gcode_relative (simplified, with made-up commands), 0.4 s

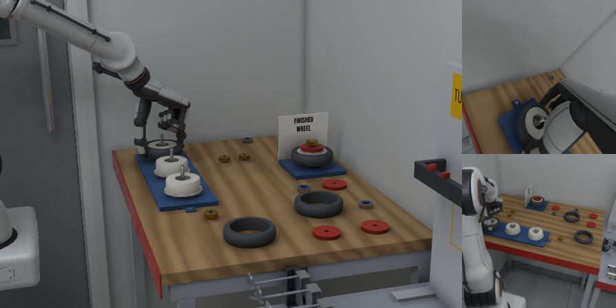R 513 228 47, -1 -1 -100, 89 45 -1, 66, tips 21 6 177, 21 124 178, 9 64 89, -15 61 79, -31 59 72. Base. Camera 220 -1579 590, 24 92 -30, 97 -26 -2

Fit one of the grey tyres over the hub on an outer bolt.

G91 G1 X6.0 Y-8.7 Z28.6 A-0.1 B0.0 C-0.5 S70.0
M100 (thumb) -1.1 -17.6 -0.1
M100 (index) -0.9 16.1 0.0
